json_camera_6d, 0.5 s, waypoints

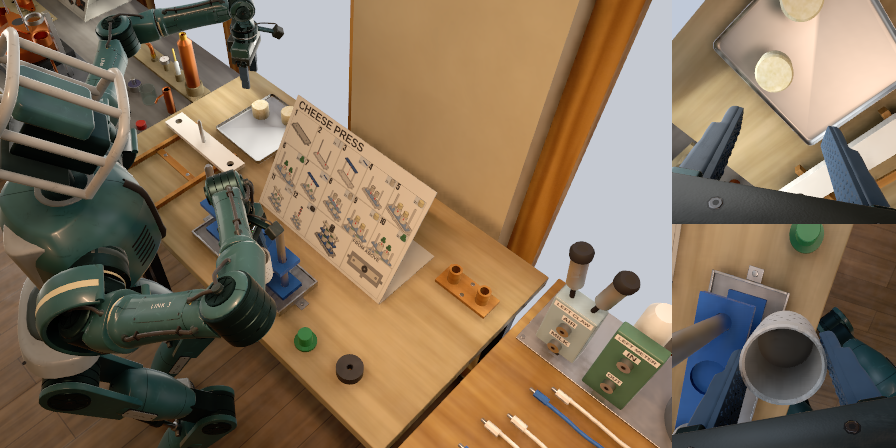R -160 76 1255, 17 66 74, -27 75 -60, 57. L -230 -397 1666, -1 62 78, -18 77 -62, 64. Base. Camera 1213, 0 -62 -78
{"right": {"position": [-0.160, 0.076, 1.255], "rotation": [0.948, 0.101, -0.303, -0.273, 0.749, -0.604], "gripper": 0.057}, "left": {"position": [-0.230, -0.397, 1.666], "rotation": [0.984, 0.147, -0.104, -0.180, 0.767, -0.616], "gripper": 0.064}, "base": [0.000, 0.000, 0.000]}

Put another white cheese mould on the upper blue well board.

{"right": {"position": [-0.171, 0.003, 1.291], "rotation": [0.949, 0.105, -0.297, -0.271, 0.752, -0.601], "gripper": 0.047}, "left": {"position": [-0.231, -0.397, 1.666], "rotation": [0.984, 0.147, -0.105, -0.180, 0.767, -0.616], "gripper": 0.064}, "base": [0.000, 0.000, 0.000]}
